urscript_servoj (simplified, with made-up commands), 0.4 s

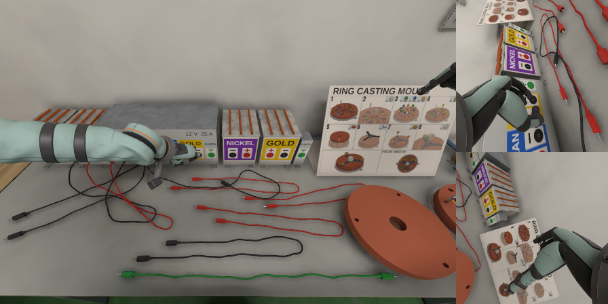R joints 112 110 -74 111 122 -86 28, 471 -410 343, 11 -27 -96, 93 36 0, 61, tips 13 -11 103, 13 89 104, 5 37 63. L joints 99 67 -95 116 65 -47 36, 545 132 93, 35 22 -91, -49 87 2, 7, tips 15 -25 90, 15 -54 91, 5 -36 62. Torso joints 188. Base. Head 0 34. Camera 183 -1 508, 70 0 -72, 0 -100 0
right: servoj([1.9540, 1.9283, -1.2882, 1.9441, 2.1257, -1.5056, 0.4821])
right: rq_move(62)
right: set_thumb([0.013, -0.011, 0.103])
right: set_index([0.013, 0.089, 0.104])
right: set_middle([0.005, 0.037, 0.063])
left: servoj([1.7220, 1.1611, -1.6521, 2.0299, 1.1292, -0.8193, 0.6347])
left: rq_move(231)
left: set_thumb([0.015, -0.025, 0.090])
left: set_index([0.015, -0.054, 0.091])
left: set_middle([0.005, -0.036, 0.062])
set_torso([0.188])
set_base([0.000, 0.000, 0.0000])
set_head([0.0001, 0.6002])

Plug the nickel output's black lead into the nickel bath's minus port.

right: servoj([1.9570, 1.9300, -1.2857, 1.9433, 2.1297, -1.5102, 0.4820])
right: rq_move(64)
right: set_thumb([0.013, -0.010, 0.103])
right: set_middle([0.005, 0.036, 0.063])
left: servoj([1.7597, 0.7641, -1.6280, 1.9847, 1.1312, -1.4551, 1.4440])
left: rq_move(229)
left: set_thumb([0.014, -0.025, 0.090])
set_torso([0.187])
set_base([0.000, 0.000, -0.0002])
